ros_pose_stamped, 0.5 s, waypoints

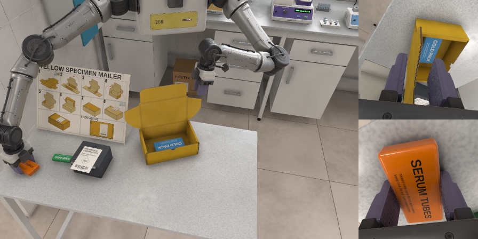R 444 -684 836, 0 0 -100, -78 62 0, 52. L 369 51 1045, 9 -17 -98, 99 7 8, 30. Base. Camera 1256 -259 1758, -70 18 -69, 22 97 2
right_pose: {position: {x: 0.4442, y: -0.6837, z: 0.8364}, orientation: {x: -0.436, y: 0.900, z: 0.000, w: 0.000}}
right_gripper: {position: 0.0516}
left_pose: {position: {x: 0.3686, y: 0.0514, z: 1.0454}, orientation: {x: 0.682, y: 0.725, z: -0.032, w: 0.090}}
left_gripper: {position: 0.0298}
base: {forward: 0.0000, left: 0.0000, turn_left: 0.000}

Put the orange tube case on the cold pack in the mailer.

right_pose: {position: {x: 0.4450, y: -0.6811, z: 0.9263}, orientation: {x: -0.436, y: 0.900, z: -0.001, w: 0.000}}
right_gripper: {position: 0.0495}
left_pose: {position: {x: 0.3687, y: 0.0514, z: 1.0455}, orientation: {x: 0.682, y: 0.725, z: -0.032, w: 0.090}}
base: {forward: 0.0000, left: -0.0001, turn_left: 0.000}
